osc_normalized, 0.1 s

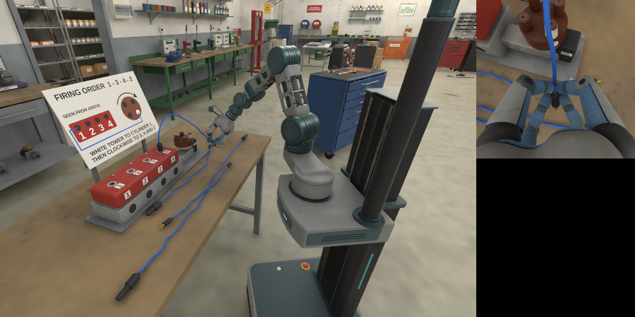R 412 -454 97, 59 -11 -80, -69 -59 -43, 16, tips 0 -14 155, 13 0 155, 0 20 158, -22 0 158. Base. Camera 393 672 617, -9 -87 -49, -99 10 0

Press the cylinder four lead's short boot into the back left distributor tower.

[0.093, 0.027, 0.124, -0.030, -0.066, -0.055, 0.99, 0.000, 0.000, 0.000, 0.000, 0.000, 0.000, 0.000, 0.007, 0.003, 0.000, 0.000, 0.000, 0.000, 0.000, 0.000]
